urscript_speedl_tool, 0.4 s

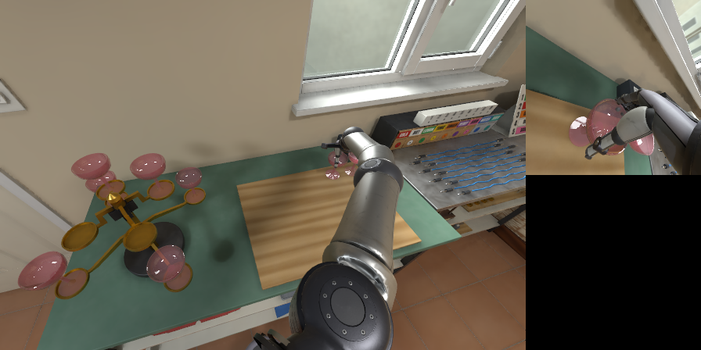R 309 584 661, 0 100 0, 25 0 97, 78, tips 13 -8 104, 18 85 106, 3 79 105, -10 78 102. Base. Head -50 46. Camera 696, 0 72 69, 100 0 0

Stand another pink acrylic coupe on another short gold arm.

speedl(in_tool([0.141, -0.096, -0.111, 0.01, 0.00, -0.39]), a=5)
rq_move(55)
set_thumb([0.000, 0.000, 0.000])
set_index([0.000, 0.000, 0.000])
set_middle([0.000, 0.000, 0.000])
set_ring([0.000, 0.000, 0.000])
set_base([0.000, 0.000, 0.000])
set_head([0.00, 0.00])
